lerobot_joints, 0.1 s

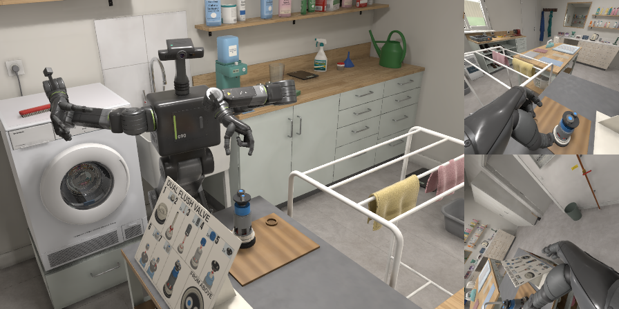R joints 94 133 -48 124 123 -60 94, 250 -448 415, 72 66 -22, 56 -74 -37, 96, tips 15 -12 123, 21 106 124, 4 106 125, -13 107 122, -28 104 102. L joints 114 20 -86 110 62 -108 155, 492 34 294, 55 -32 -77, -50 -86 0, 39, tips 15 -9 124, 15 -84 126, 7 -43 74, -10 -41 66, -21 -39 59. Torso joints 295. Base. Camera 1668 -505 902, -83 36 -43, 41 91 -3
{"right_j1.pos": 94.3, "right_j2.pos": 133.2, "right_j3.pos": -47.9, "right_j4.pos": 123.9, "right_j5.pos": 123.0, "right_j6.pos": -59.8, "right_j7.pos": 94.3, "right_grip.pos": 100, "right_thumb_x.pos": 14.9, "right_thumb_y.pos": -12.0, "right_thumb_z.pos": 123.1, "right_index_x.pos": 21.1, "right_index_y.pos": 105.7, "right_index_z.pos": 124.2, "right_middle_x.pos": 3.9, "right_middle_y.pos": 106.3, "right_middle_z.pos": 125.3, "right_ring_x.pos": -12.5, "right_ring_y.pos": 106.7, "right_ring_z.pos": 121.6, "right_little_x.pos": -28.2, "right_little_y.pos": 104.4, "right_little_z.pos": 102.2, "left_j1.pos": 113.6, "left_j2.pos": 20.0, "left_j3.pos": -86.4, "left_j4.pos": 110.3, "left_j5.pos": 62.1, "left_j6.pos": -108.3, "left_j7.pos": 154.9, "left_grip.pos": 41, "left_thumb_x.pos": 15.0, "left_thumb_y.pos": -9.5, "left_thumb_z.pos": 124.5, "left_index_x.pos": 15.2, "left_index_y.pos": -84.3, "left_index_z.pos": 125.5, "left_middle_x.pos": 6.6, "left_middle_y.pos": -43.2, "left_middle_z.pos": 74.2, "left_ring_x.pos": -9.8, "left_ring_y.pos": -40.6, "left_ring_z.pos": 65.6, "left_little_x.pos": -21.2, "left_little_y.pos": -38.9, "left_little_z.pos": 59.4, "t1.pos": 295.4, "forward.pos": 0.0, "left.pos": 0.0, "turn_left.pos": 0.0}

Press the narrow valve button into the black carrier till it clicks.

{"done": true}
